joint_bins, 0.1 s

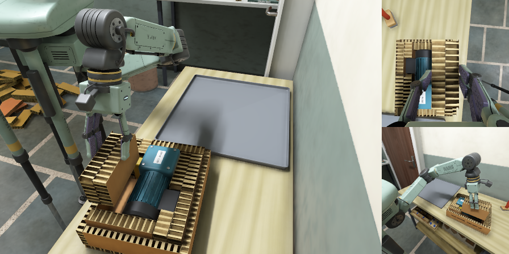R joints 11 114 64 90 67 96 -11, 434 -479 1103, -5 -31 -95, -99 17 0, 58. Torso joints 598. Base. Camera 630 -869 1490, -4 77 -63, 100 4 0

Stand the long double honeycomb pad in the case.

127 125 130 132 130 125 127 113 128 128 128 128
